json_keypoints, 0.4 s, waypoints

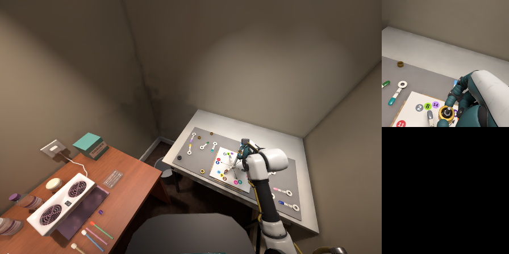R 434 -260 952, 22 37 -91, 87 -50 1, 8, tips 18 30 107, 18 62 108, 7 45 64, -10 42 58, -22 41 52. Base. Camera 75 -6 1516, 70 -1 -71, -2 -100 0
{"arm": {"points": [408.6, -303.6, 1060.4, 422.1, -252.7, 951.7, 446.8, -266.8, 951.8], "thumb": [17.7, 30.0, 106.5], "index": [17.9, 62.4, 107.9], "middle": [6.6, 44.6, 63.9], "ring": [-9.7, 41.6, 57.7], "little": [-21.9, 41.4, 52.1]}, "base": [0.0, 0.0, 0.000]}

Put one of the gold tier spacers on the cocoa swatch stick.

{"arm": {"points": [408.0, -303.8, 993.7, 425.2, -255.0, 885.0, 442.6, -265.0, 885.1], "thumb": [18.3, 33.1, 105.0], "index": [18.8, 58.1, 105.8], "middle": [6.6, 44.1, 64.2], "ring": [-9.8, 41.7, 57.6], "little": [-21.6, 41.4, 52.0]}, "base": [0.0, 0.0, -0.001]}
